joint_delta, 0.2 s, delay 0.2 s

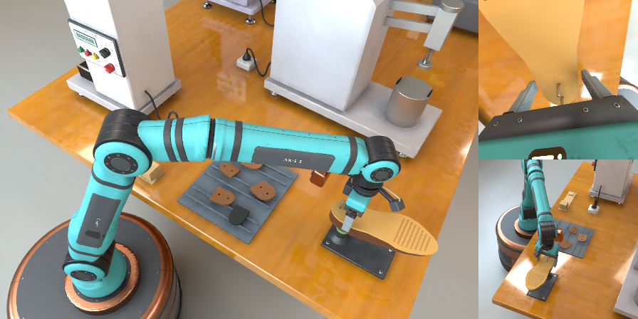R joints -13 19 79 0 81 -147, 832 178 143, 1 -1 -100, -33 -94 0, 87. Base. Camera 662 -421 1001, -15 63 -76, 97 25 1

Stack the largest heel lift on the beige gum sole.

R482470525489506547500 B500500500
